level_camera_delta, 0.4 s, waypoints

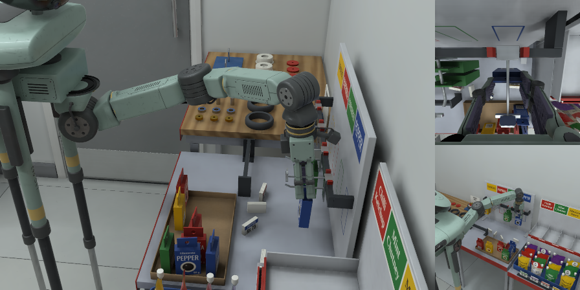R 207 670 913, 15 99 -1, -12 1 -99, 49. Base. Camera 918, 0 52 85, 100 0 0

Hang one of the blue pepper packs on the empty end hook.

R522501497500500499496 B500500500
